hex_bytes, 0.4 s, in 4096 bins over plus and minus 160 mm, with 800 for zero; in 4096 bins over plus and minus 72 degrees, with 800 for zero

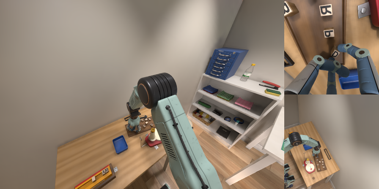R -59 675 475, 0 100 0, -24 0 -97, 36, tips 0 28 103, 21 12 147, -21 12 147. Base. Camera 707, 0 57 82, 100 0 0

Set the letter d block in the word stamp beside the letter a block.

800800800800800800C6980080180D7DA7F380E8307ED804800800800
